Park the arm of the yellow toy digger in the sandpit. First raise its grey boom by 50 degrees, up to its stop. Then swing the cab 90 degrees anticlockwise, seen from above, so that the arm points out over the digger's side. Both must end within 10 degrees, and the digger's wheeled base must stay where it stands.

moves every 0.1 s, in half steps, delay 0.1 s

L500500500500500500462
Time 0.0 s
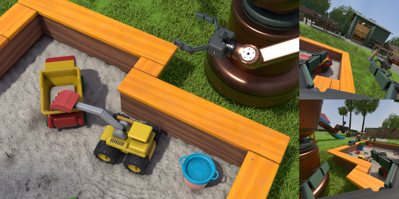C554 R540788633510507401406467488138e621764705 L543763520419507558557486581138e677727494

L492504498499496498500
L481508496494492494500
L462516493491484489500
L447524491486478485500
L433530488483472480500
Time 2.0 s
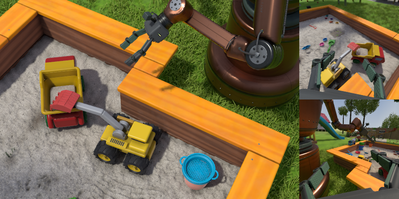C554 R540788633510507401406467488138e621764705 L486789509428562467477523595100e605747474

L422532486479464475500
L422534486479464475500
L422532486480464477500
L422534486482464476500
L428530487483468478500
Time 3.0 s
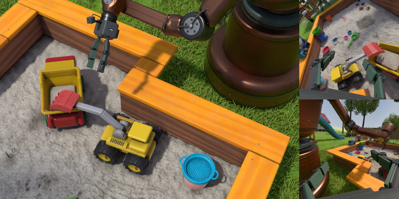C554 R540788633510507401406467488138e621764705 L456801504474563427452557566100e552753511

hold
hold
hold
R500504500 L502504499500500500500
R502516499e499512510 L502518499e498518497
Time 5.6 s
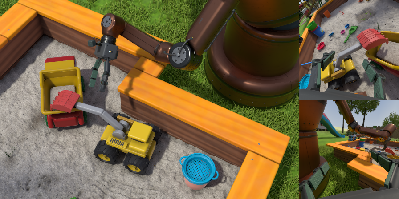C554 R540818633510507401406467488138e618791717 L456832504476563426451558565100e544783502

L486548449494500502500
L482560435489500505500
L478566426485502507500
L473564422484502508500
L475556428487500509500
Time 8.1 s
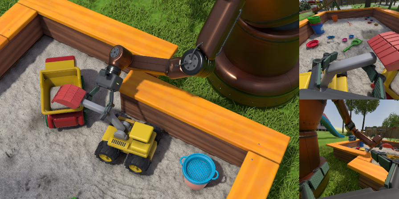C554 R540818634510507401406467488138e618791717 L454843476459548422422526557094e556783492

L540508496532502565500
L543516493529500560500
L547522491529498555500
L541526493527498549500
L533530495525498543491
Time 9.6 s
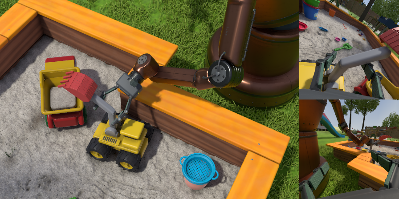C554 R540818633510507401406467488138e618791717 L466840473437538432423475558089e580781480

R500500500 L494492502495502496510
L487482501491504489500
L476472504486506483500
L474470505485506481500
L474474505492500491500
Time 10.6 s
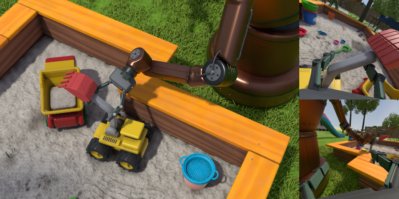C554 R540818633510507401406467488138e618791717 L460833474439538430421480558099e574781481

L520514494508498516500
L532516491508498516500
L542516487508500516500
L548516486510500515500
L546516487511500517497
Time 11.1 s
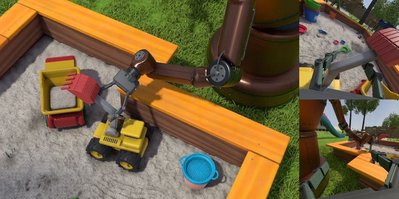C554 R540818633510507401406467488138e618791717 L464833472438535430422473557092e579781480

L538514489
L525514494510498520500
hold
L506516501511498517500
hold
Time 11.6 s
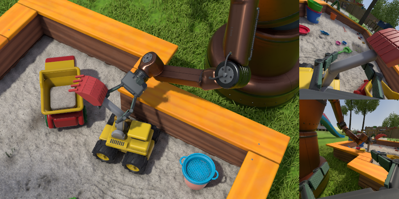C554 R540818633510507401406467488138e618791717 L471832470437535431422473557090e585779477

hold
hold
hold
L499510498508494512500
L496504498506492506500
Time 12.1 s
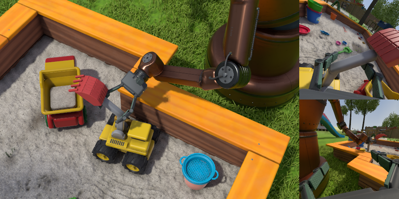C554 R540818633510507401406467488138e618791717 L471832470437535431422473557090e585779477

L493500497502496496500
L492496498501506490520
L496492500499518487500
L498494501499526487500
L502500503500532486500
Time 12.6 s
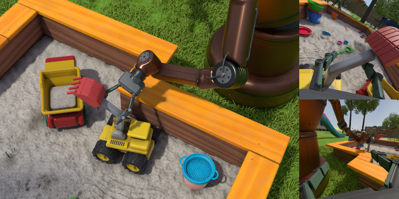C554 R540818633510507401406467488138e618791717 L470832469439539431421479558095e583777476

L500500504499538484500
L503500505500540481500
L504500507500542481500
L504502507501540480500
L503502505500540478500
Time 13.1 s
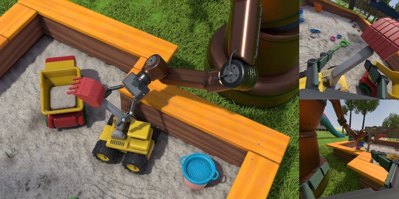C554 R540818633510507401406467488138e618791717 L470832470428547449438489577112e586764464

L503500505500542478500
L503500505499542479491
L504500507499542479500
L504502507499540479476
L505500504500540478500
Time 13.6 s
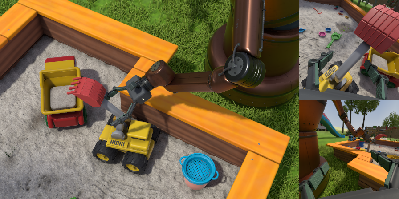C554 R540818633510507401406467488138e618791717 L471832472424559472464497593107e585745455

L505500504500540478474
L505500504500542478500
L504500507499542479477
L506502506499540479500
L504500507499540479475
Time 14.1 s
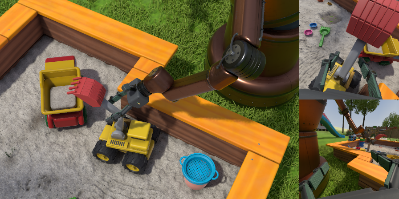C554 R540818633510507401406467488138e618791717 L472833473429570495494501600068e580729451

L505500504500538481500
L505498504501536483476
L505500504500528486500
L503500501500520488479
L501500497500506493500
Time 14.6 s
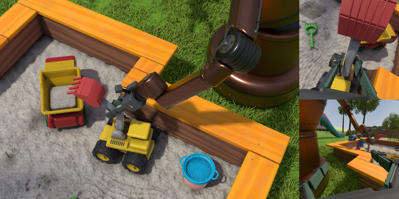C554 R540818633510507401406467488138e618791717 L473833474441579513522500598028e574720451

L500500493501492497500
L497498488500476500500
L496500483500466500500
L497498481500460500500
L500498478500456500500
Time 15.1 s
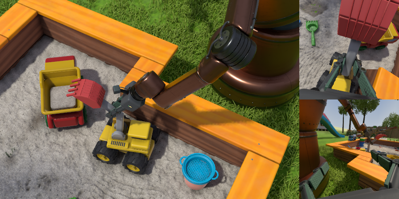C554 R540818633510507401406467488138e618791717 L472833472442581509514500599024e570716452

L504498476500452500500
L504498476500452500500
L505498475500452500500
L508500476500452500500
L511498476500452500500
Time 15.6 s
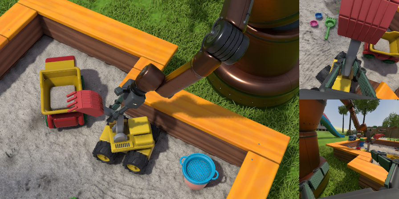C554 R540818633510507401406467488138e618791717 L473833467443581488480500598023e564713453

L512498478500452500500
L513500480500454500500
L513500480500454500500
L516500480502452499500
L517500482500452500500
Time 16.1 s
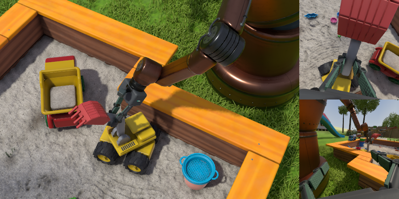C554 R540818633510507401406467488138e618791717 L475833462450581469446500584023e562716454

L518498484500452500500
L519498485500454500500
L519500485500452500500
L519500485500454500500
L517498489500458500500
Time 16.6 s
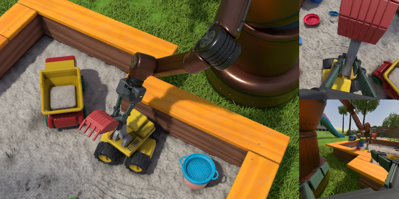C554 R540818633510507401406467488138e618791717 L479833458465581453420500560024e560721455

L515498490500464500500
L512498492500472500500
L508498495500480500500
L505498497500488500500
hold
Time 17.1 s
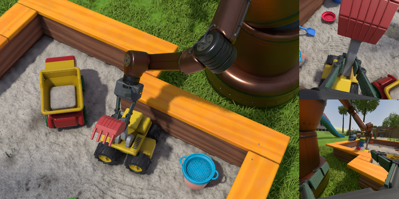C554 R540818633510507401406467488138e618791717 L482833456478581446407500537024e559726456

hold
hold
hold
L500498500500500500512
hold
hold
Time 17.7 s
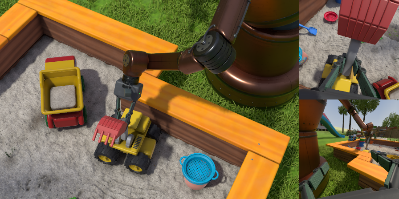C554 R540818633510507401406467488138e618791717 L482833456480581445406500535025e558727456

hold
L501498502500500500540
L504490507500500500540
L507478515500500500540
L511456528500500500533
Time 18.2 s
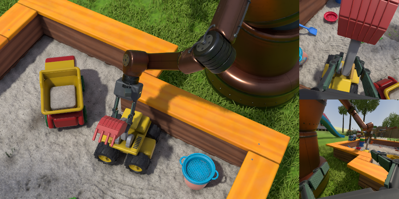C554 R540818633510507401406467488138e618791717 L482833456480581445406500535047e558727456

L515434542
L521414558
L525404565
L525410560
L520426549
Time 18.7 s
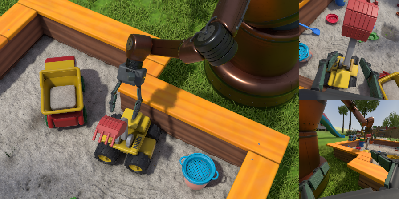C554 R540818633510507401406467488138e618791717 L486818466479581445406500535080e558715456

L511456528
L506480513
hold
hold
hold
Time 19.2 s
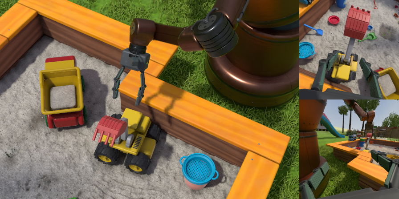C554 R540818633510507401406467488138e618791717 L489809473480581445406500535080e557708456

hold
hold
hold
hold
hold
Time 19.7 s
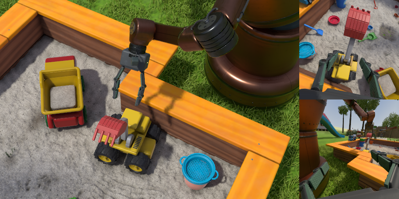C554 R540818633510507401406467488138e618791717 L489809473480581445406500535080e556708456

hold
hold
hold
hold
hold
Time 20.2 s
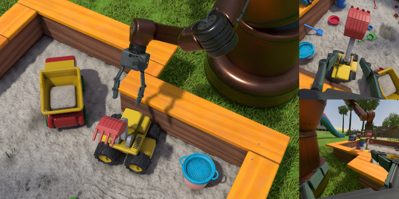C554 R540818633510507401406467488138e618791717 L489809473480581445406500535080e556708456

done
